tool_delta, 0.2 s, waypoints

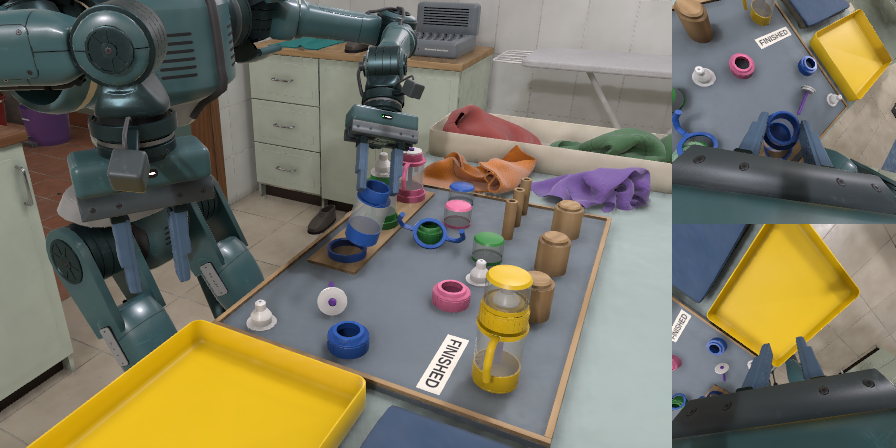R -169 276 470, 0 100 1, -89 0 -46, 34. L 64 340 845, -8 78 -63, -96 -23 -16, 43. Base. Camera 1291, 0 43 90, 100 0 0

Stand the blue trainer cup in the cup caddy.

R500499500 L483529487495509532492 B500500500
